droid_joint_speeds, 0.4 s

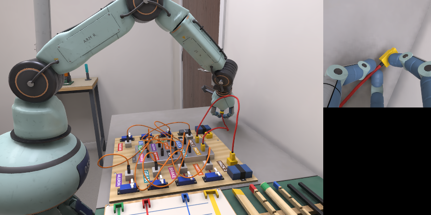R joints -2 44 83 54 40 -44, 623 152 38, 25 53 -81, 96 1 29, 16, tips 0 -10 147, 23 13 147, -9 5 147. Torso joints 270. Base. Camera 227 -670 367, 15 94 -31, 99 -17 -4

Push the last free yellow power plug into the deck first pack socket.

[0.00, 0.00, 0.00, 0.00, 0.00, 0.00, 0.91, 0.000, 0.000, 0.000, 0.000, 0.000, 0.000, 0.000, 0.000, 0.000, 0.000, 0.000, 0.000, 0.000]
